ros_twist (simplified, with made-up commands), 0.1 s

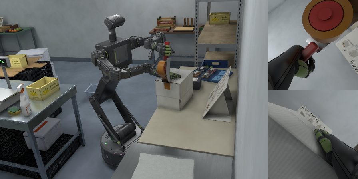R 571 42 975, 43 16 -89, 84 30 46, 28, tips 50 106 74, 27 144 96, 4 154 101, -18 145 97, -40 123 85. L 655 -5 1253, 79 60 -16, -60 80 1, 0, tips 10 -54 112, 20 -37 98, 6 -37 71, -9 -32 68, -19 -31 76. Base. Camera 1670 -1548 1845, -62 66 -42, 75 65 -9

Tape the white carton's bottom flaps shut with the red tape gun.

right_twist: {linear: {x: 0.001, y: 0.002, z: 0.119}, angular: {x: 0.00, y: 0.00, z: 0.00}}
right_gripper: {position: 0.024}
right_thumb: {thumb_x: 0.000, thumb_y: 0.000, thumb_z: 0.000}
right_index: {index_x: 0.000, index_y: -0.019, index_z: 0.016}
right_middle: {middle_x: 0.000, middle_y: 0.000, middle_z: 0.000}
right_ring: {ring_x: -0.001, ring_y: 0.013, ring_z: -0.005}
right_little: {little_x: 0.000, little_y: 0.000, little_z: 0.000}
left_twist: {linear: {x: -0.018, y: 0.096, z: -0.036}, angular: {x: -0.29, y: -0.09, z: 0.04}}
left_gripper: {position: 0.000}
left_thumb: {thumb_x: 0.000, thumb_y: 0.000, thumb_z: 0.000}
left_index: {index_x: 0.000, index_y: 0.000, index_z: 0.000}
left_middle: {middle_x: 0.000, middle_y: 0.000, middle_z: 0.000}
left_ring: {ring_x: 0.000, ring_y: 0.000, ring_z: 0.000}
left_little: {little_x: 0.000, little_y: 0.000, little_z: 0.000}
cmd_vel: {linear: {x: 0.000, y: 0.000}, angular: {z: 0.00}}
